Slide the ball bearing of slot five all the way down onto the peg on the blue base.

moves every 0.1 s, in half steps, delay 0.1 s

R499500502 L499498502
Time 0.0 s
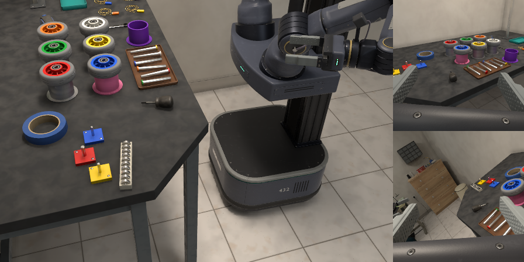C540 R487614603483507402411542518110e562587697 L558632487404507526527511596110e649620541

L496496501494500500500
L491494502485498500500
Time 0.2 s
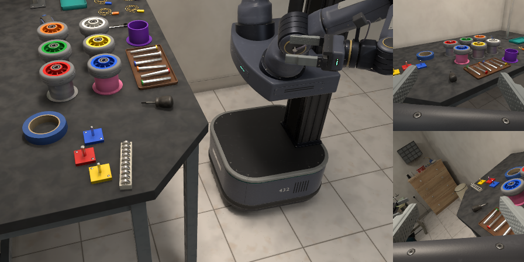C540 R487614603483507402411542518110e562587697 L558632487404507526527511596110e649620541

L480488503471496500500
L467484505454494499500
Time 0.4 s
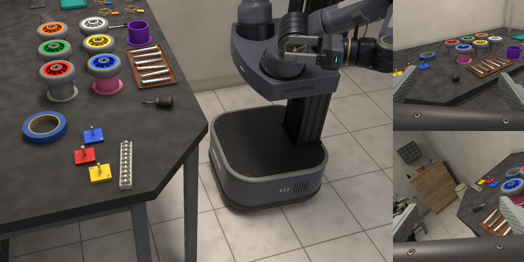C540 R487614603483507402411542518110e562587697 L557632487404509525526518595110e649620541

L459482505442494498500
L456482502435494496496
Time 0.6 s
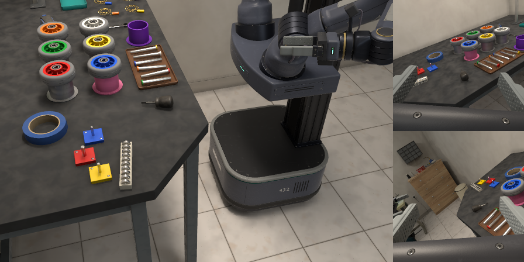C540 R487614603483507402411542518110e562587697 L553630487403513521524535591110e649619542

L454484499433496495500
L451488498433498493495
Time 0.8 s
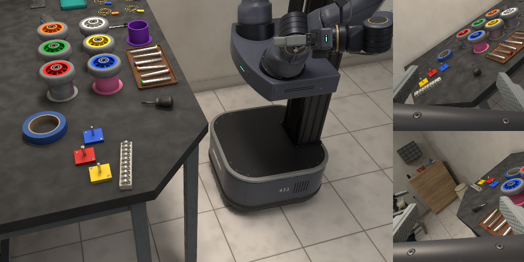C540 R487614603483507402411542518110e562587697 L548628487403520515523555580106e649617543

L452490494436500492500e490492491
L452492494436502490494
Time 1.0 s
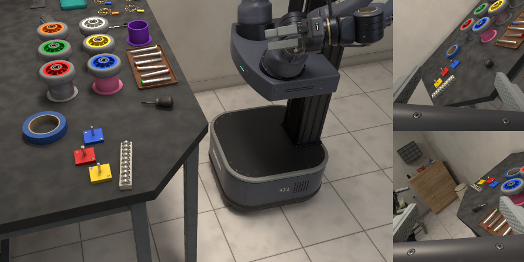C540 R487614603483507402411542518110e562587697 L543627487404525509525572565101e647616543

L452496492435504487500
L451500490435506487495
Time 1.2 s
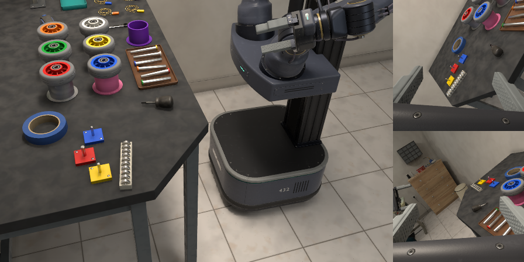C540 R487614603483507402411542518110e562587697 L538626486405531504529584546095e646615542

L451502488435506485500
L452504486437508482494
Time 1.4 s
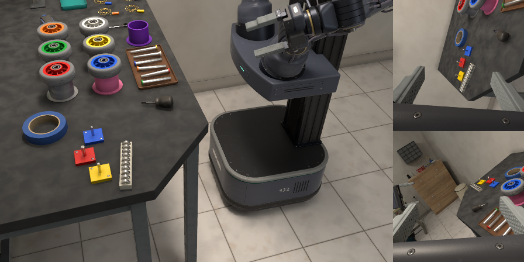C540 R487614603483507402411542518110e562587697 L533627484407536498534591524090e644613540

L452506486437510480500
L453508484439512480494
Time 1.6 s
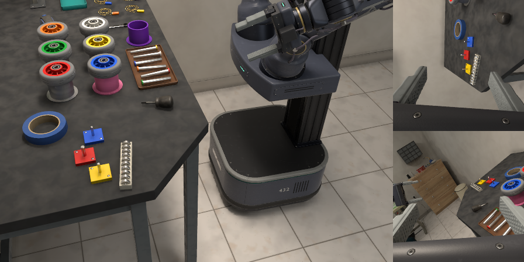C540 R487614603483507402411542518110e562587697 L527627483409541492541591502084e641610539

L452510480440512478500
L452510480441514475495
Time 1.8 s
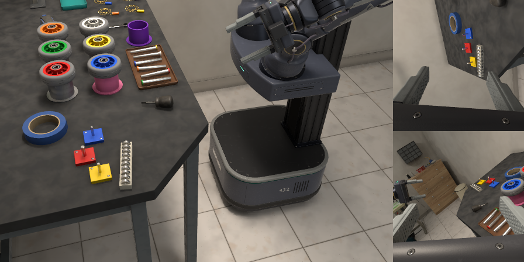C540 R487614603483507402411542518110e562587697 L522628481412546487548586480078e637607537

L454512478443516473500e451468484
L454514478441518473494e448470485
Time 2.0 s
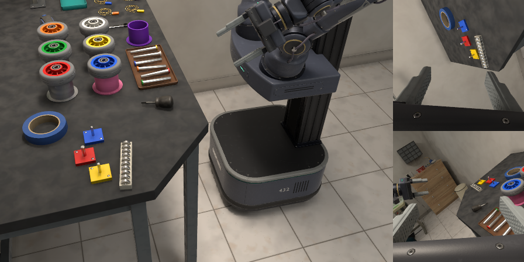C540 R487614603483507402411542518110e562587697 L519629479415549482552578465073e632603536

L455516476444518471500e443468488
L457516475446518470495
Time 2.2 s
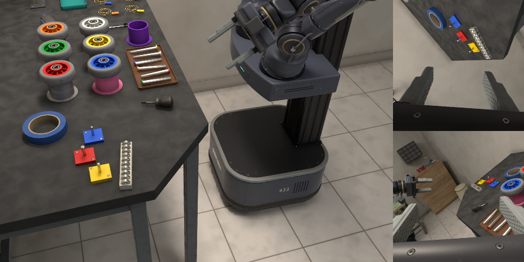C540 R487614603483507402411542518110e562587697 L512631476420554476557558442067e626600534

L455516475447520466500
L457518475450522465494
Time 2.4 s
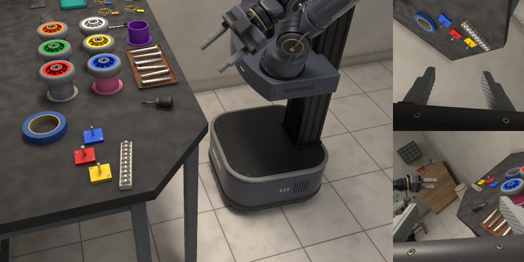C540 R487614603483507402411542518110e562587697 L508633473424558470558538428062e620596533

L458518473450522465500
L458520471450524463495
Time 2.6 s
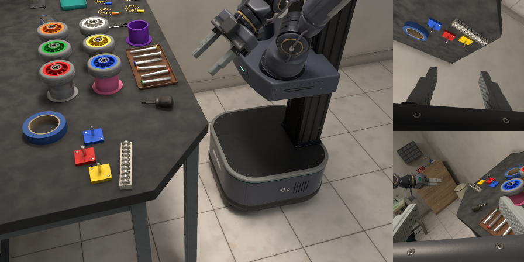C540 R487614603483507402411542518110e562587697 L503635470430562465555517418056e612593533

L458518473455524462500
L458518471455526460494
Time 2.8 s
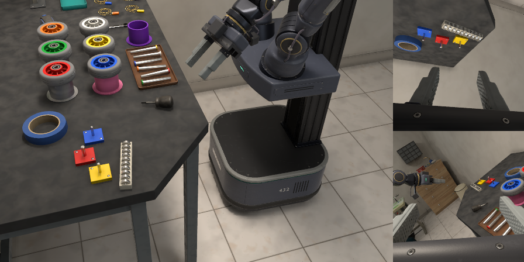C540 R487614603483507402411542518110e562587697 L498637467435565460549495413051e603589533

L458520471456526458500
L460520472456528456494
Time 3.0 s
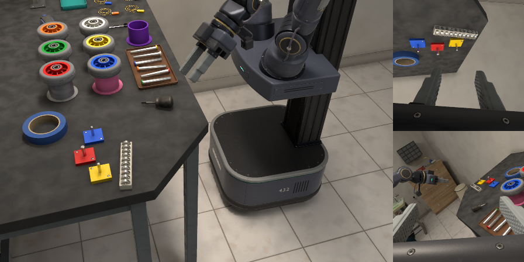C540 R487614603483507402411542518110e562587697 L494640464441568456538474411045e593586536

L462522472461528455500
L463524470464528452495
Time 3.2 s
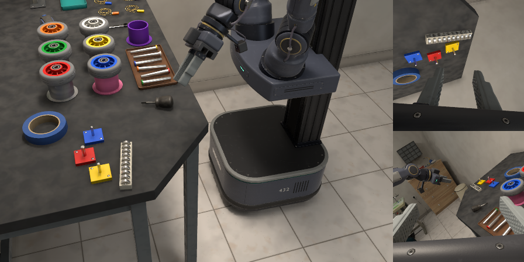C540 R486614603483507402411542518110e562587697 L490642461448570451523456413039e579584541

L462524472466530453500
L464522473468530451490
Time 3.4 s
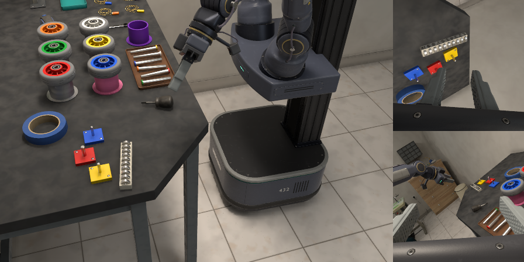C540 R487614603483507402411542518110e562587697 L486644459453571448510445417034e568584543

L466520474470530452500
L464522475471532448500
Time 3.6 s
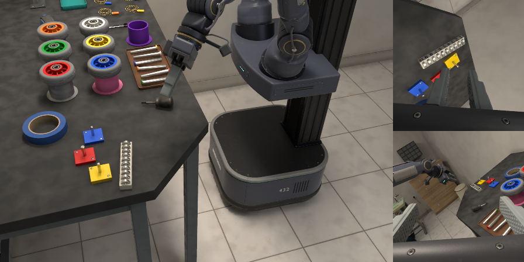C540 R487614603483507402411542518110e562587697 L481647455462573444485435426024e560586543

L465524475473532449500
L465524475475530449500
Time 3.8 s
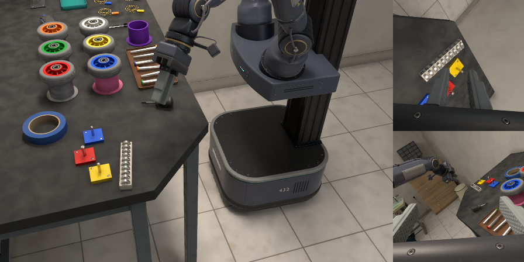C540 R486614603483507402411542518110e562587697 L477650452469574440463433436024e551589542

L467524476478530448500
L467526478481532444500
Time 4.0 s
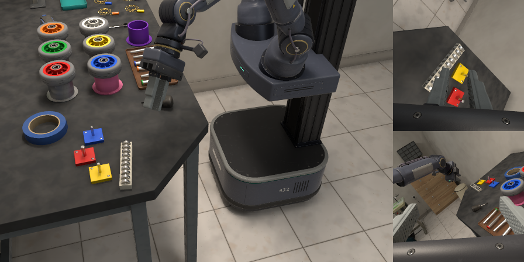C540 R487614603483507402411542518110e562587697 L474653450476574437444437446024e544593541

L469526477485532446500
L471526479487530444500
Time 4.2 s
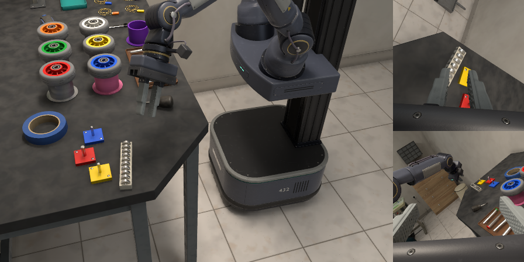C540 R486614603483507402411542518110e562587697 L471655448482574435431444455024e537598539

L473528480487530444500
L472528481489530445500
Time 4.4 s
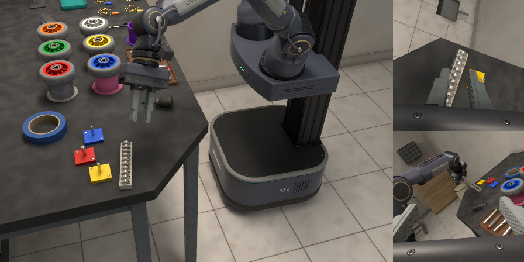C540 R487614603483507402411542518110e562587697 L468658445490574433416458466024e530604537

L473532480493528446500
L471540477497526451500
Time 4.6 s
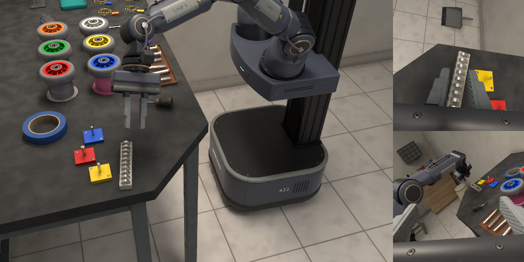C540 R486614603483507402411542518110e562587697 L464661443498572431406476477024e525611535

L476552474499518468500
L479564473498508487500
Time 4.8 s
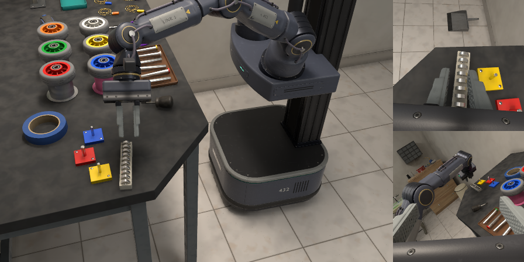C540 R486614603483507402411542518110e562587697 L460667440506571430401497488024e519620531

L483560479
L491544487500500500500
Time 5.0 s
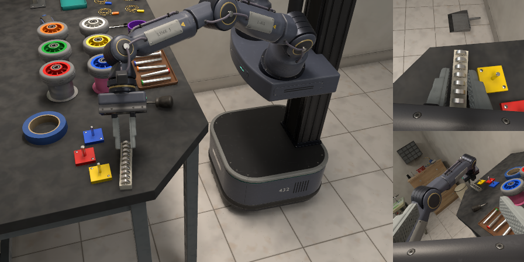C540 R487614603483507402411542518110e562587697 L458674437507571430400500490024e516628528

L500520494
hold
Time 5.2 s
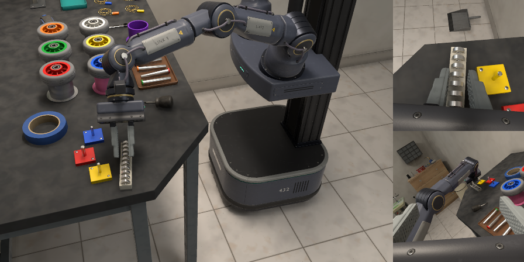C540 R486614603483507402411542518110e562587697 L458678436507571430400501490024e515632526

L502498501
hold
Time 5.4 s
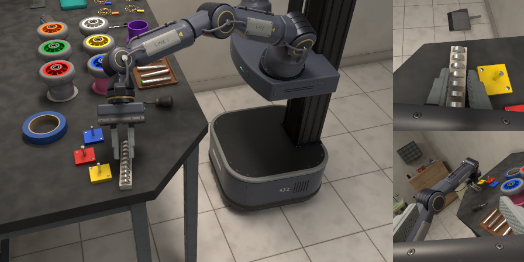C540 R487614603483507402411542518110e562587697 L458678436507571430400500490024e515633526

hold
L502504501
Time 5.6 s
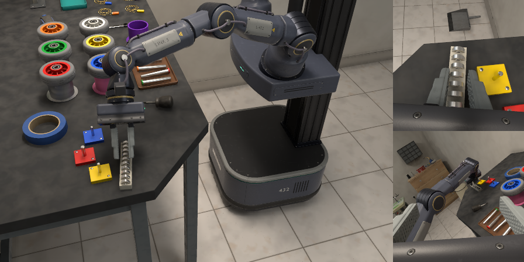C540 R487614603483507402411542518110e562587697 L458678436507571430400500490024e515633526

L504510501
L504516501
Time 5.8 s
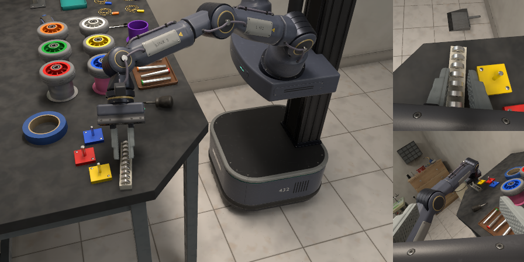C540 R487614603483507402411542518110e562587697 L458679436507571430400500490024e515633526

L503516503498500501500
L501518502
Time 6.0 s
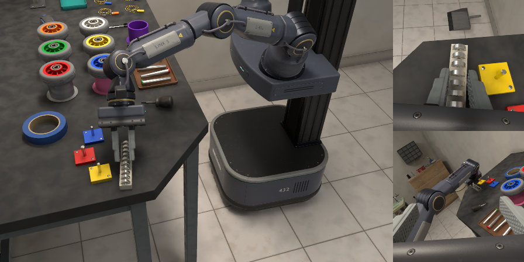C540 R487614603483507402411542518110e562587697 L458681436507571430400500490024e515633526

L501516502
L502512501
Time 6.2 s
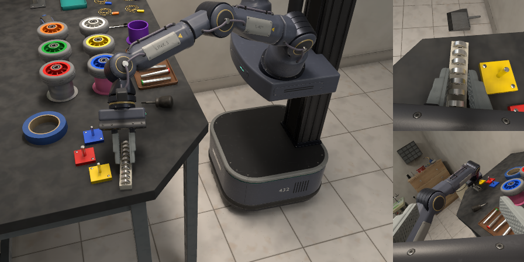C540 R486614603483507402411542518110e562587697 L458683436507570429400500490024e514633527

L502506501
hold
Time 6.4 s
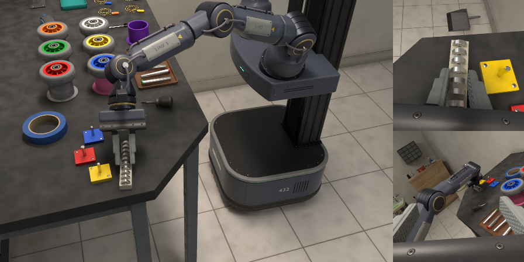C540 R487614603483507402411542518110e562587697 L458684436507570429400500490024e514633527

L501506502502500501495
hold
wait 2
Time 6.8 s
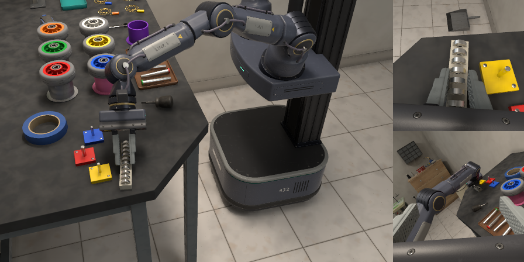C540 R487614603483507402411542518110e562587697 L458684436506570429400499490024e514633527

hold
L502506501502500501495
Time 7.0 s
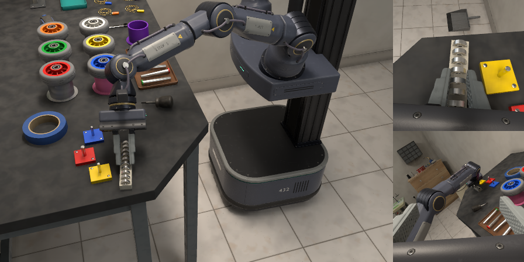C540 R487614603483507402411542518110e562587697 L458684436507570429400499490021e514633527

hold
L502506501502500499495
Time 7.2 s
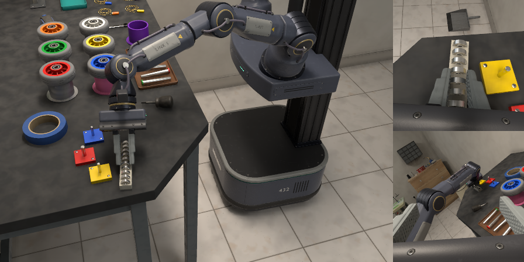C540 R487614603483507402411542518110e562587697 L458684436507570429400499490021e514633527

hold
hold
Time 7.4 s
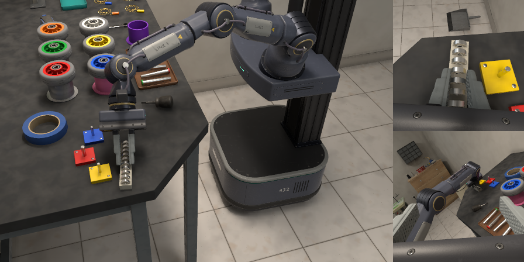C540 R487614603483507402411542518110e562587697 L458683436507570429400500490020e514633527

L501498502
L501490502
